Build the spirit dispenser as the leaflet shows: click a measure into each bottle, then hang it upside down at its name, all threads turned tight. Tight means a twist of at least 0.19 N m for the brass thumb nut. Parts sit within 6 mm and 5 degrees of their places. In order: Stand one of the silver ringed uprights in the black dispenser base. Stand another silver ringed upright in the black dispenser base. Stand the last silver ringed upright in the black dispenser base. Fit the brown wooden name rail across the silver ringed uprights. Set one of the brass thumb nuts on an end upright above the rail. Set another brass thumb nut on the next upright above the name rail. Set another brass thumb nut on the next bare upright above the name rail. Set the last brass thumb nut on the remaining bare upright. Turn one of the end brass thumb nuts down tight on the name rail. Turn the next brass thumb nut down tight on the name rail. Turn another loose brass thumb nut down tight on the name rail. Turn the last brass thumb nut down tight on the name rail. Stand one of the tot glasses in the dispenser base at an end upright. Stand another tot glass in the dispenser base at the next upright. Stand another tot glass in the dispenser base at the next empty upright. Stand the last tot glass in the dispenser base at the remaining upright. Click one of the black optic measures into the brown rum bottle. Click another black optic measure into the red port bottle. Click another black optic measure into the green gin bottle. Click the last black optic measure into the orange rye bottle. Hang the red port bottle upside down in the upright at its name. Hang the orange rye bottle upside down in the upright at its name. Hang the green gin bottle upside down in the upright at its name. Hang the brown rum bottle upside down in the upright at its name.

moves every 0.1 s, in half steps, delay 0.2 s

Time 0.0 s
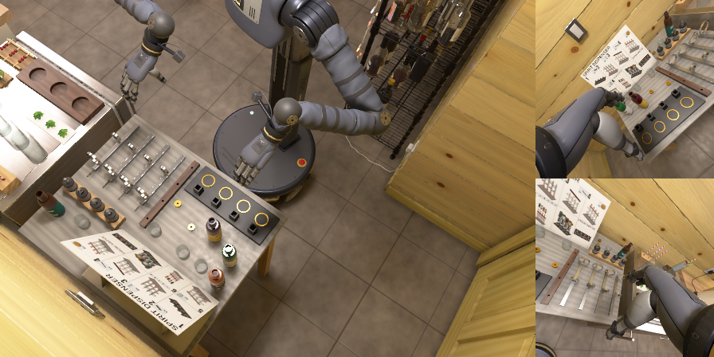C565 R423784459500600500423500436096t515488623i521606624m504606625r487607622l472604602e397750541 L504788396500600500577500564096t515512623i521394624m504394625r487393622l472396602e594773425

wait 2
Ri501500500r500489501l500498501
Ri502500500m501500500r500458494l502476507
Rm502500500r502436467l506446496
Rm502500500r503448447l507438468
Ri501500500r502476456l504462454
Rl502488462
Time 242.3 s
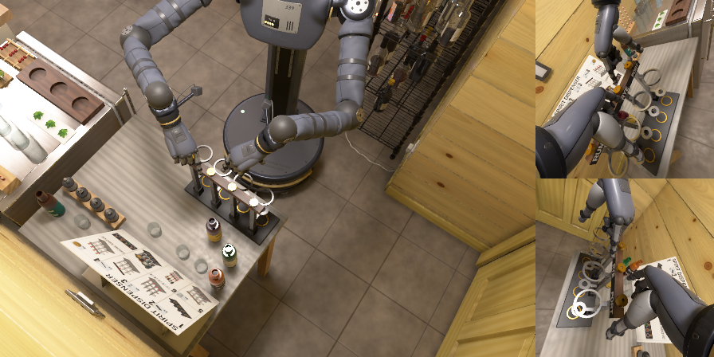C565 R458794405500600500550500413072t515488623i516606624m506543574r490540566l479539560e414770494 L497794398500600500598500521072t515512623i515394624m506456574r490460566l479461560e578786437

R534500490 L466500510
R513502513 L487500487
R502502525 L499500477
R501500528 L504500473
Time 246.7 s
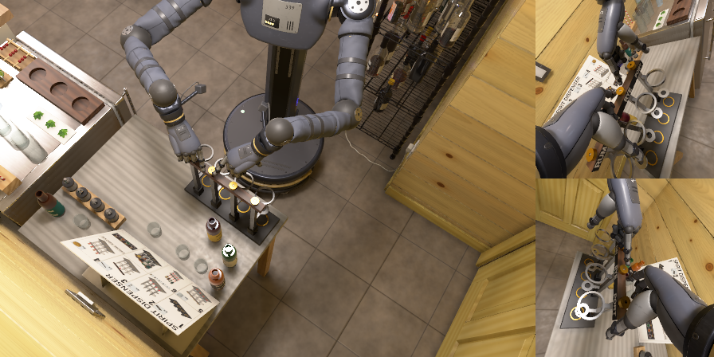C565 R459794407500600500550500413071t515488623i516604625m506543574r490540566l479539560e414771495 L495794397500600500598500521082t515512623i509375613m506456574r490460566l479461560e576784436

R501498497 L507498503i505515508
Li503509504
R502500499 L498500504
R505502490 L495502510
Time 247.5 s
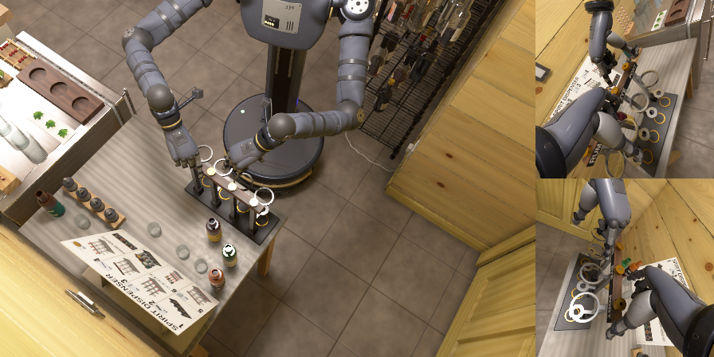C565 R459794403500600500550500413072t515488623i515606623m506543574r490540566l479539560e415770492 L496794400500600500598500521070t515512623i515399625m506456574r490460566l479461560e579786437

R528502522e494502509 L464496478
R516502525e488500515 L478496476
R510502522i504498502 L490500480i499489497
R509502513i506496503 Li497483495
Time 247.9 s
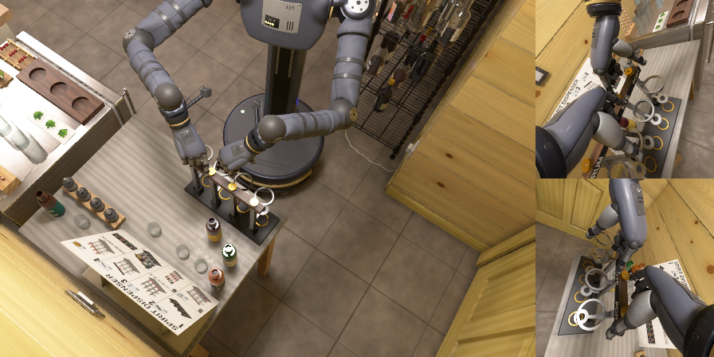C565 R464794405500600500549500413073t515488623i510609622m506543574r490540566l479539560e416771492 L489794398500600500598500520066t515512623i517406627m506456574r490460566l479461560e573784436

Ri508492504 Li497480493
R510506505i509490505 Li497477492
Ri507491504 Li496480492
Ri505491504 Li495480491
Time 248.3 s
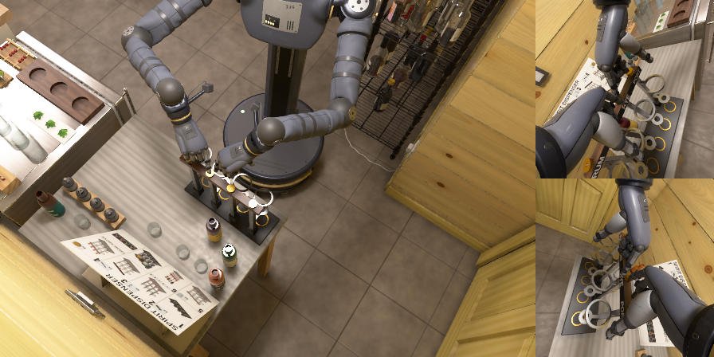C565 R465793407500600499549499413074t515488623i514609622m506543574r490540566l479539560e415770493 L489794397500600500598500520068t515512623i517402626m506456574r490460566l479461560e572782436

R496506500 L497500495i495480491
R497488499i503491503 L506500498i495479490
R492480495i502491503 L513500501i495479490
R481486488i499498501 L518500505
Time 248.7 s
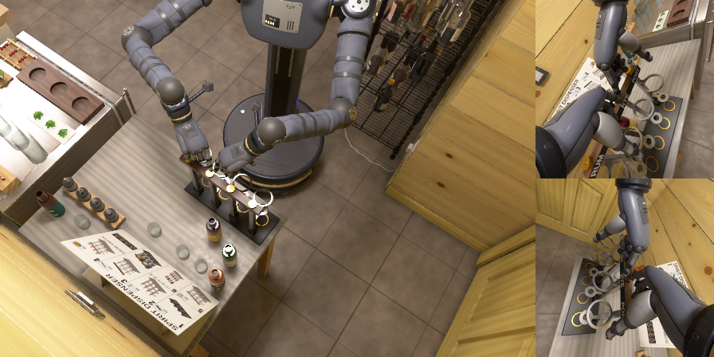C565 R465792408501600499549498413072t515488623i518605624m506543574r490540566l479539560e414771494 L490794397501600500598499520070t515512623i516398625m506456574r490460566l479461560e572783436

R473496487i497505498 L521498508
R469500484i497506498 L523498509
R475508487 L517500508i499496497
R490522495i499505498 Li501502501
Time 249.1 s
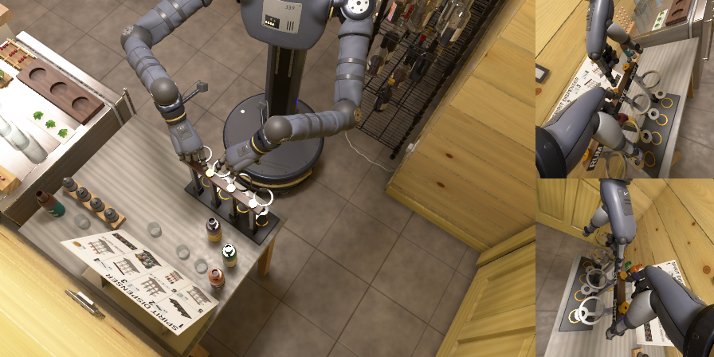C565 R461790405500600500550500413069t515488623i517600626m506543574r490540566l479539560e415769492 L494794399500600500598500521078t515512623i512383618m506456574r490460566l479461560e576785436

R497526502i499502499 L506500498i503510505
R495512508 L507496493i503512506
R504500502 L496494498i502510505
R531498485 L470496517
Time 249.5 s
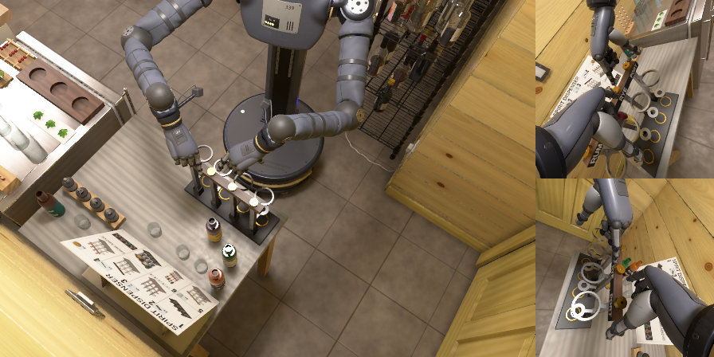C565 R458794404500600500550500413070t515488623i515603625m506543574r490540566l479539560e415770493 L496794399500600500598500521076t515512623i513386620m506456574r490460566l479461560e578786437

R541500483 L460500519
R526500500 L475500497
R509500518 L493500481
R501500528i502504499 L504500476
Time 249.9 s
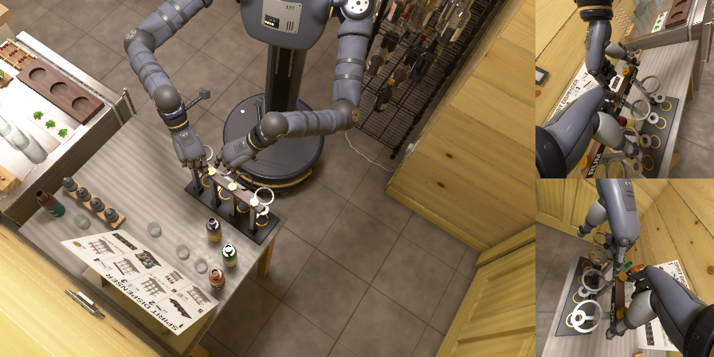C565 R464794402500600500550500413070t515488623i514602625m506543574r490540566l479539560e417770490 L491794401500600500598500521072t515512623i515395624m506456574r490460566l479461560e575785437

R502500529i505502500 L503502472
R512502526 L496500472i497493497
R522506519i507498502 L484500479i496491497
R523508509i505497502 L476500489i497491497
